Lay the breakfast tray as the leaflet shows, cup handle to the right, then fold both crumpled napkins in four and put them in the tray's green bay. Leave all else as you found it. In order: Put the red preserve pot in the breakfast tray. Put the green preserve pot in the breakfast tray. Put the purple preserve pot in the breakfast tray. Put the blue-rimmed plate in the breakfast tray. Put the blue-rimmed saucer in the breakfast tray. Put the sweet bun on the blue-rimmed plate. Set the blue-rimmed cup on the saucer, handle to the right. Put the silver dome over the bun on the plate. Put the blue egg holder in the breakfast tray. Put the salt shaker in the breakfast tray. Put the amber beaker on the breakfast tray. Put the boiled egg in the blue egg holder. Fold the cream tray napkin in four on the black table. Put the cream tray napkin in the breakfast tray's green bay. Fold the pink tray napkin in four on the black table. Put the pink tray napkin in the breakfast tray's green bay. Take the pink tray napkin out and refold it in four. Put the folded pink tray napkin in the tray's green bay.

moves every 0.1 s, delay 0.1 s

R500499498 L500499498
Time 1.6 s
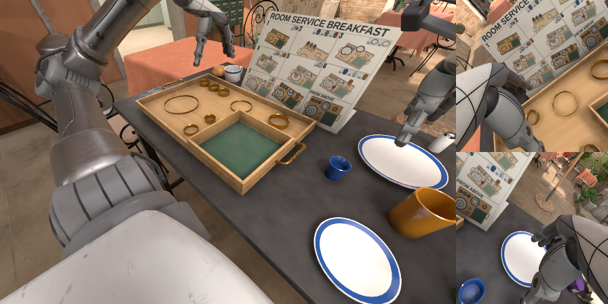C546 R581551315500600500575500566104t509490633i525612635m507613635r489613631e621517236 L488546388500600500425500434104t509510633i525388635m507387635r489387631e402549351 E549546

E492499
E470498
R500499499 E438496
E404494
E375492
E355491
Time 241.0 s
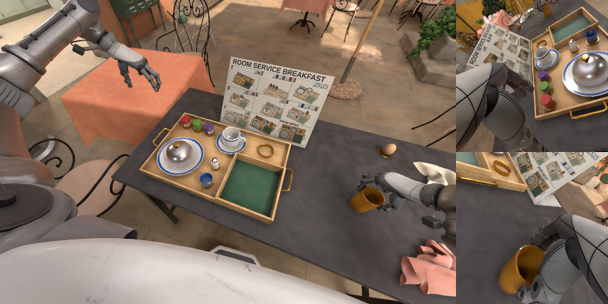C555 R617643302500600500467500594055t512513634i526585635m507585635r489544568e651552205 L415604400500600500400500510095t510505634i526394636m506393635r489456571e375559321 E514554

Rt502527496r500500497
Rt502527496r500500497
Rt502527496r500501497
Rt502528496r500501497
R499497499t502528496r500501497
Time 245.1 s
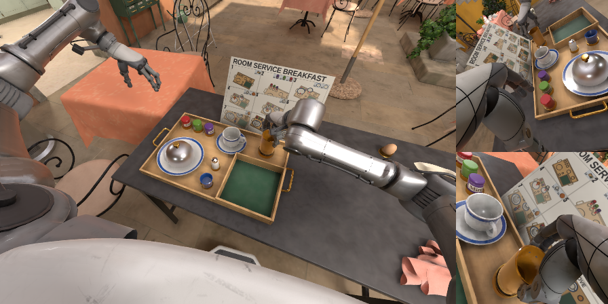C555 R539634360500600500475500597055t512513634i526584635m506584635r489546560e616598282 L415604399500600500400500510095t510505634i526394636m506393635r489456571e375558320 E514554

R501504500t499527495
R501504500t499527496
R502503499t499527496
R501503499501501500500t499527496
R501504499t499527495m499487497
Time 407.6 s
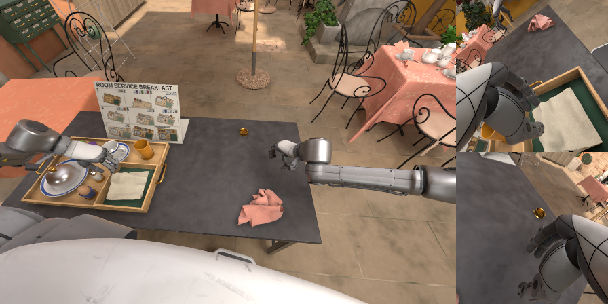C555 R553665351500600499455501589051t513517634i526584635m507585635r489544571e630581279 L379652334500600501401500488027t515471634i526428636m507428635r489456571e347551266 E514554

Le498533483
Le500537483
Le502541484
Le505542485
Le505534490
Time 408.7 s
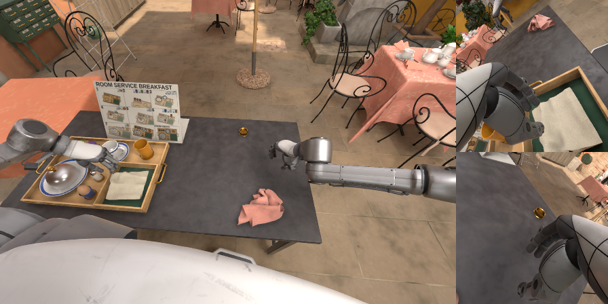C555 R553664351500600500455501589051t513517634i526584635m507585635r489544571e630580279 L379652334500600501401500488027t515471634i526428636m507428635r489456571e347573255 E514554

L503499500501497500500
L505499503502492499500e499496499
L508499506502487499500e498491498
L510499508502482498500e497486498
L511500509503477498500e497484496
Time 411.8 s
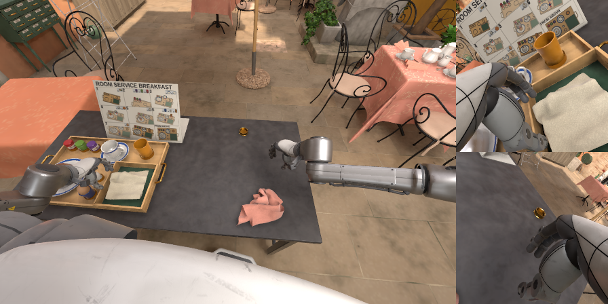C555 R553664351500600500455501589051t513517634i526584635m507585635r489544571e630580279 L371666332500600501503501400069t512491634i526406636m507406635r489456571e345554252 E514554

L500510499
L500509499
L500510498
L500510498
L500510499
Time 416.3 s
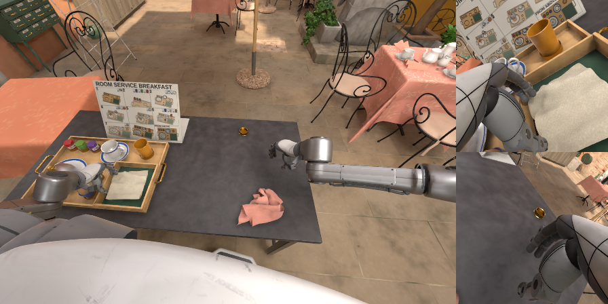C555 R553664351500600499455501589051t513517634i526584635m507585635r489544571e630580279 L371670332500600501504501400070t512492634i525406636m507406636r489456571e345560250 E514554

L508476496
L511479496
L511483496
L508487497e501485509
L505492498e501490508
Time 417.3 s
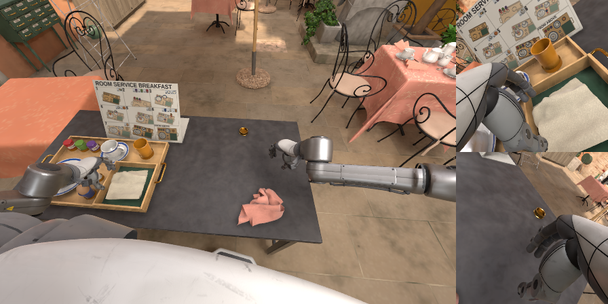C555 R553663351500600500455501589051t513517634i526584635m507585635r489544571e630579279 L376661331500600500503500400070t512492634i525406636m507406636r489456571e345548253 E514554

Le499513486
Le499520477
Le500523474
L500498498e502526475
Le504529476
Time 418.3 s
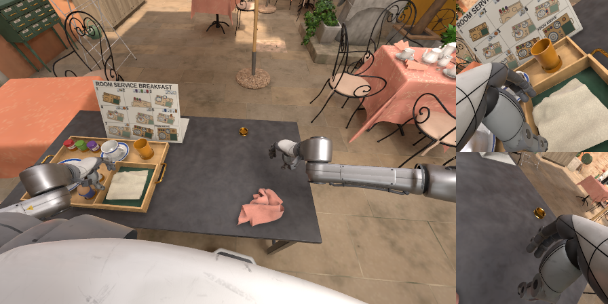C555 R553664351500600499455501589051t513517634i526584635m507585635r489544571e630580279 L375661331501600500503500400070t512492634i525406636m507406636r489456571e349575229 E514554

Le520545478
Le524549480
Lt500501500i500499500m500501500e528551483
L505499498t500497500i500503500m500504500e524540489
L512498497t501494500i500507500m500508500e515523495
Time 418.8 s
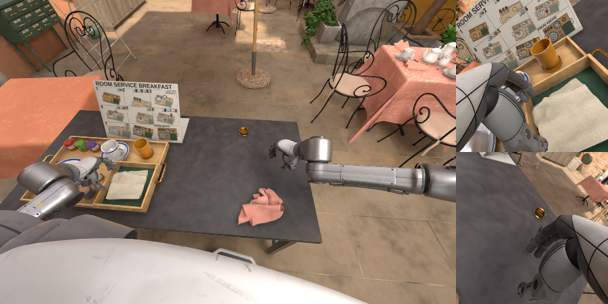C555 R553664352500600500455501589051t513517634i526584635m507585635r489544571e630580279 L376661331501600501503501400069t512492634i525406636m507407636r489456571e361597219 E514554

L521498495t502490500i500510500m500510500e510515497
L531497493t502490500i500511500m500511500
L540496490500499500500t502490500i500511500m500507499
L548496489t501491500i500505500m500506499
L552496488t500497500i500505500m500505500
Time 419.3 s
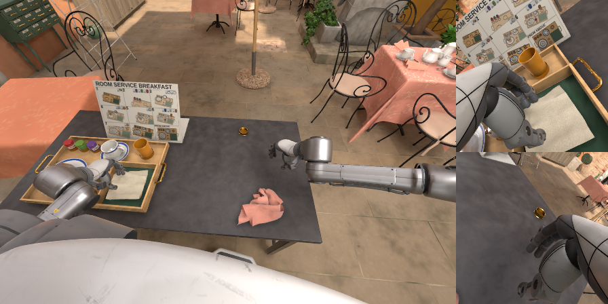C555 R553664351500600499455501589051t513517634i526584635m507585635r489544571e630580279 L392660327500600501504501400041t514478634i525422636m507421635r489456571e368607217 E514554

L553495488t500497500
L552496488499499500500t500497499i500504499m500501499
L552496488t500500499i500501500m500501500
L552497488t500499500m500499500
L552497487m500500501
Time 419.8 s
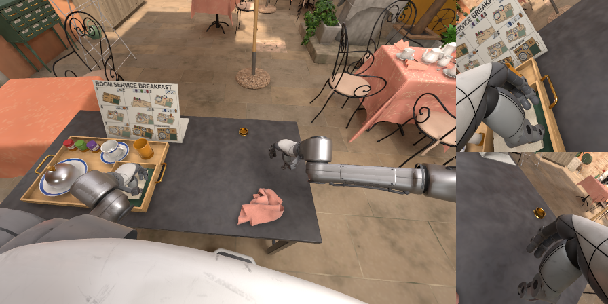C555 R553664352500600499455501589051t513517634i526584635m507585635r489544571e629580279 L419658321500600500506500400035t514475634i525424636m507424635r489456571e381622218 E514554

L542498489
L529498492500499499500e517513507
L519500494e507507507
L516500496e521513501
L517500496e556526489
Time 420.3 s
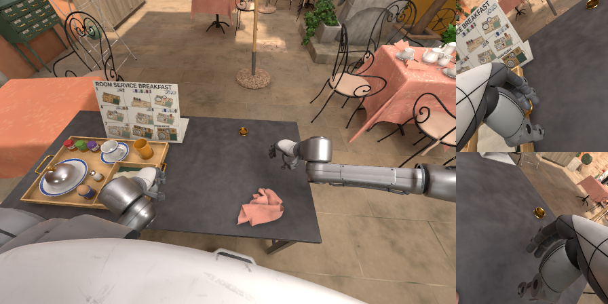C555 R553664351500600499455501589051t513517634i526584635m507585635r489544571e629580279 L434658318500600500507500400034t514475634i525424636m507424636r489456571e392630219 E514554

L518499496500500500500e598534479
L528499491500498501500e588525483
L541499486500496501500e546511495
L549500484500495501500e510505506
L549502484500494500500e498505514
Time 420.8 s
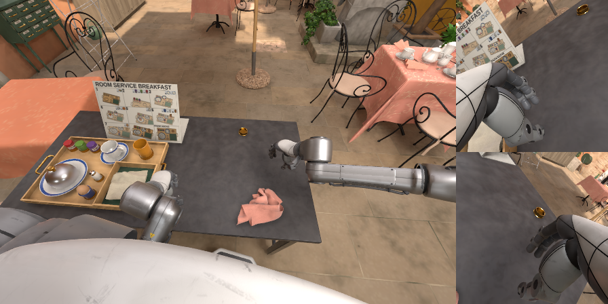C555 R552664352500600500455500589051t513517634i526584635m507585635r489544571e628580280 L451657313499600501511501401034t514475634i525424636m507424636r489456571e421640213 E514554

L549503484500494499500e497507521
L550503484500495499500e505508522
L551503484500495499500e522508514
L551503483500495499500e538506504
L551503483500495500500e545504498
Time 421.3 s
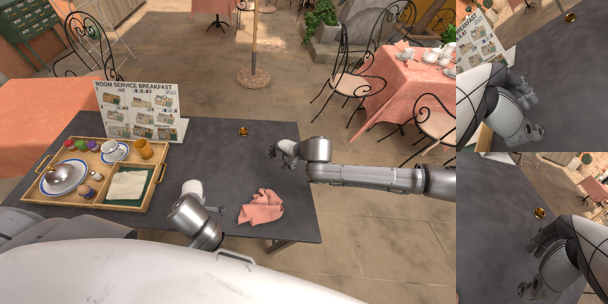C555 R552664351500600499455501589051t513517634i526584635m507585635r489544571e629580279 L477659305499600502522502402034t514475634i525424636m507424636r489456571e429643219 E514554

L551502483500495500500e545502498
L550502483500495499500e535503509
L550503484499495499500e524507525
L548507485499495499500e517508536
L545514486500495499500e515508539
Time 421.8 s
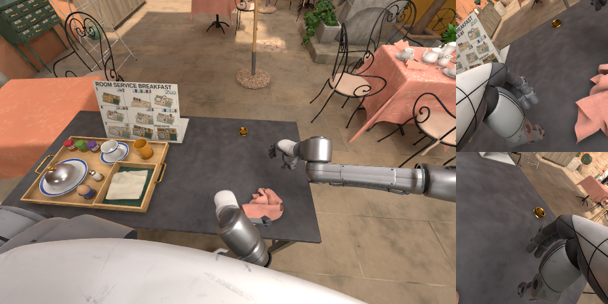C555 R552664352500600500455500589051t513517634i526584635m507585635r489544571e629580280 L503661297499600502531502405034t514475634i525424636m507424636r489456571e445645227 E514554

L532523489e508505527
L516531493499499500500e499502512
L503529497e496499496
L499522499e497499492
L498512499
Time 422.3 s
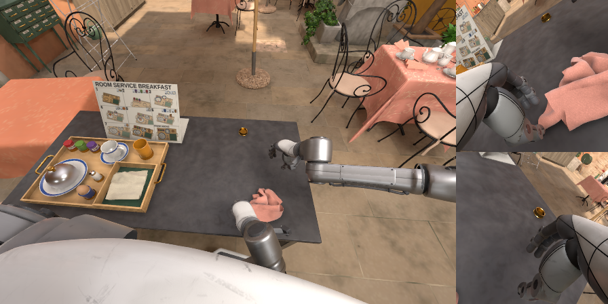C555 R552664351500600500455500589051t513517634i526584635m507585635r489544571e629580279 L512674294499600502534502406034t514474634i525424636m507424636r489456571e446646231 E514554

L499505499500500499500
hold
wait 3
L498500499
L497500500
L497500500
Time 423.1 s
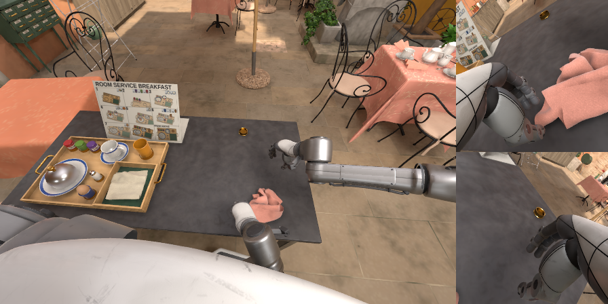C555 R552664351500600500455500589051t513517634i526584635m507585635r489544571e629580279 L512675294499600502534502406034t514474634i525424636m507424636r489456571e445646230 E514554

hold
hold
hold
L499502500
L499504500
L499508500
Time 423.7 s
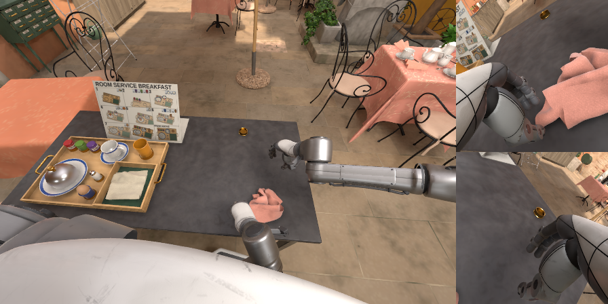C555 R552664351500600500455500589051t513517634i526584635m507585635r489544571e629580279 L512676294499600502534502406034t514474634i525424636m507424636r489456571e444646230 E514554

L499511499
L500513499
L500512499
L500512500
L499512500
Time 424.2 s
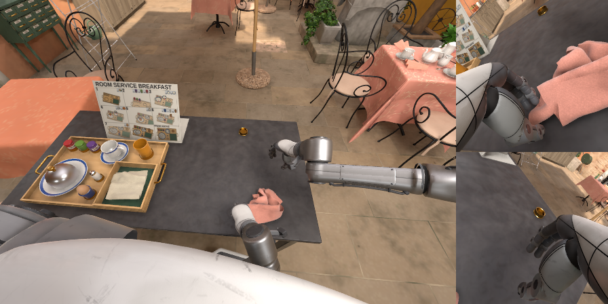C555 R552664351500600500455500589051t513517634i526584635m507585635r489544571e629580279 L512682294499600502534502406034t514474634i525424636m507424636r489456571e443646230 E514554

L499509500
L500506499
hold
hold
L499499500
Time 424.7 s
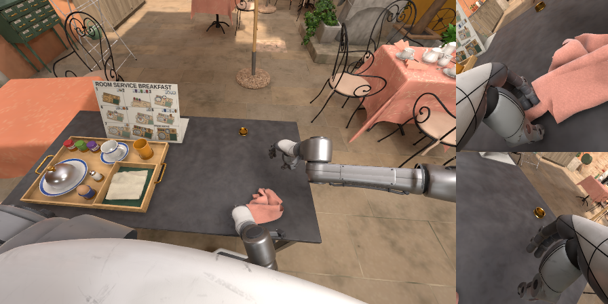C555 R552664351500600500455500589051t513517634i526584635m507585635r489544571e629580279 L512686294499600502534502406034t514474634i525424636m507424636r489456571e443646230 E514554

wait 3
L499501499
L499503499
L499504499
L499504500
hold
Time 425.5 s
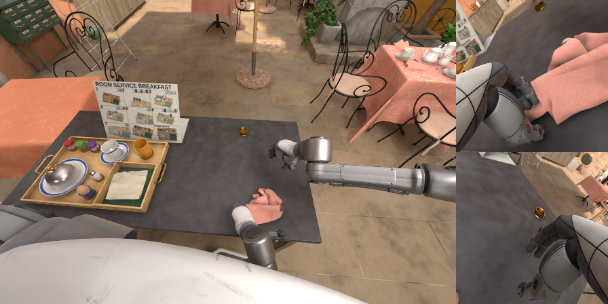C555 R552664352500600500455500589051t513517634i526584635m507585635r489544571e629580280 L512686295499600502534502406034t514475634i525425636m507424636r489456571e443646230 E514554

L499503499500499500500
hold
L499502499
Lt500499500
hold
Li500499499
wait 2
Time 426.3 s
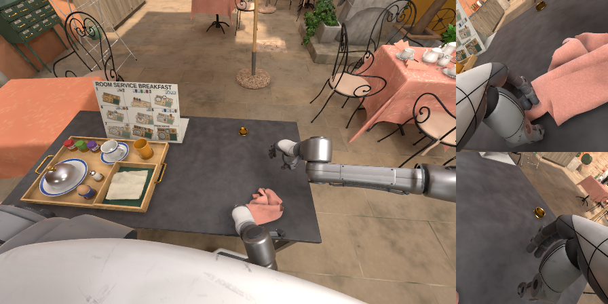C555 R552664352500600500455500589051t513517634i526584635m507585635r489544571e629580280 L512686294499600502534502406034t515474634i526424635m507424636r489456571e443646230 E514554

hold
Lt500499500i500499500m500503499
Lt501496501i500503501m500506500
hold
Lt501495500m500505500
Lt501493500i500505500m500506500
Lt501492500i500506500m500506500
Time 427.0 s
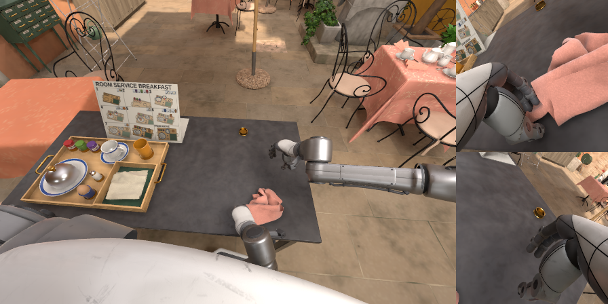C555 R552664352500600500455500589051t513517634i526584635m507585635r489544571e629580280 L513686294500600502534502406028t515473635i526427636m507432636r489456571e443646230 E514554

Li500506500m500506500
Lt502490499i500506500m500506500
L498502501t502488499i500506500m500506500
Li500506500m500506500
Lt502490499i500506500m500506500
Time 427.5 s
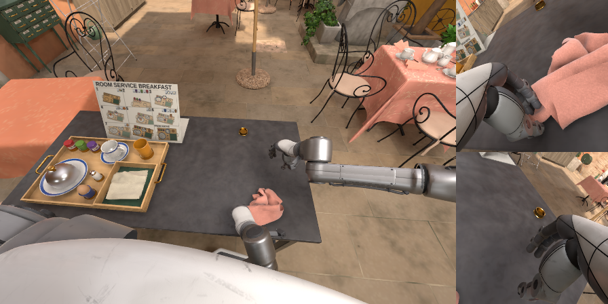C555 R552664352500600500455500589051t513517634i526584635m507585635r489544571e629580280 L512686294500600501534501406010t516465636i526437636m507441636r489456571e443646230 E514554

Lt502491499i500506500m500506500
L499503499t502491499i500507499m500506499
Lt501492499i500507499m500505499
Li500507499
L499503500t501497499m500503499
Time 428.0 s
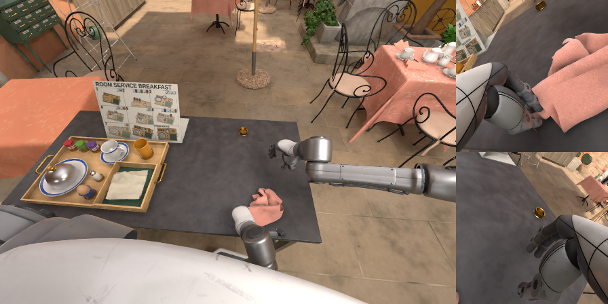C555 R552664352500600500455500589051t513517634i526584635m507585635r489544571e629580280 L513686294500600502534502406000t517460636i527443636m507445637r489456571e444646230 E514554

Lt501489497i498504498m499506497
Lt503479493i496508497m499510495r500500497
L499502499t504469488i495512495m498515492
Lt504467486i496513494m498515491r500500497
L499503499t504468486r500500497
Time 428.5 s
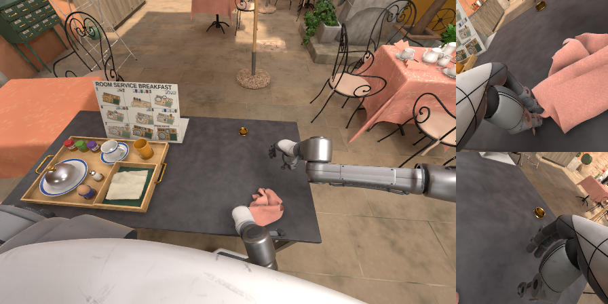C555 R552664352500600500455500589051t513517634i526584635m507585635r489544571e629580280 L513686295499600502534502406000t517460636i525445636m507446637r489456569e444646230 E514554

Lt504467486m498515491r500500497
Lt504468486r500500497
Lt504468487r500499497
Lt504469487r500499497
Lt504469487r500499497
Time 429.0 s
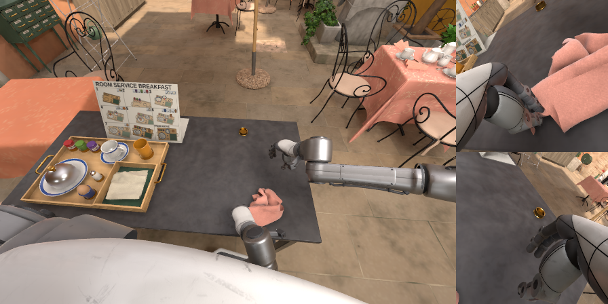C555 R552664352500600500455500589051t513517634i526584635m507585635r489544571e629580280 L513686294499600502534502406000t517459635i526445636m506447636r489455564e444646230 E514554

Lt504469487i496514494r500499497
Lt504469487
Lt504469487r500499498
Lt504469487r500499499
Lt504469487i495513494
Lt504469487
